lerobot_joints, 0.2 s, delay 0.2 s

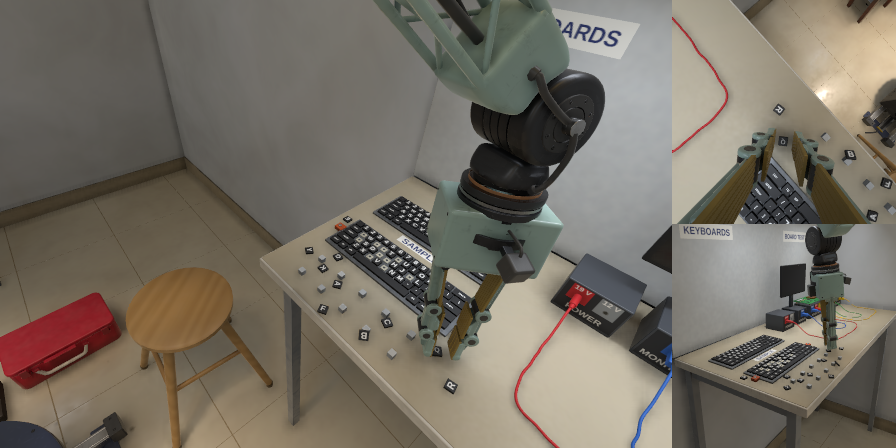R joints 33 64 64 -9 54 113, 840 -569 41, -10 -9 -99, -65 76 0, 28. Torso joints 210. Base. Camera 506 -639 495, 56 52 -65, 73 -68 8
{"j1.pos": 32.5, "j2.pos": 64.1, "j3.pos": 64.1, "j4.pos": -9.3, "j5.pos": 54.3, "j6.pos": 112.8, "grip.pos": 16, "t1.pos": 210.3, "forward.pos": 0.0, "left.pos": 0.0, "turn_left.pos": 0.0}

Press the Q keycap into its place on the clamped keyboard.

{"j1.pos": 35.2, "j2.pos": 62.9, "j3.pos": 66.5, "j4.pos": -0.3, "j5.pos": 50.7, "j6.pos": 105.1, "grip.pos": 16, "t1.pos": 210.2, "forward.pos": 0.1, "left.pos": 0.0, "turn_left.pos": 0.0}
